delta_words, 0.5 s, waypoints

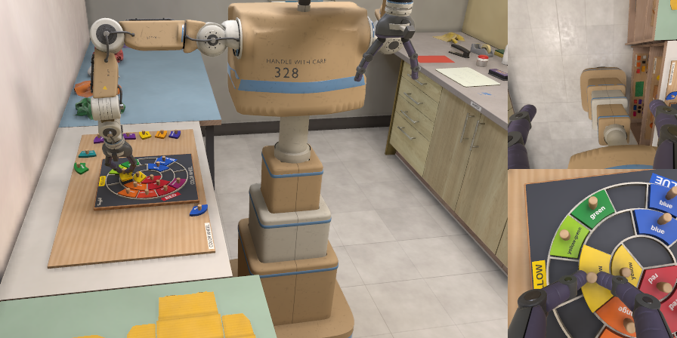R -414 836 1459, 0 91 42, 100 0 0, 8, tips 0 -13 146, 0 11 146. L 338 389 1180, 0 100 0, -98 0 -19, 126, tips 0 75 146, 0 -74 147. Base. Camera 897, 1 49 87, 100 -3 0

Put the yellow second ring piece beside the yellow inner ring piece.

R right 2 down 15 near 1 tipaway 1 ccw 1 tipleft 1 close 8t500506498i500491496 L right 0 B500500500
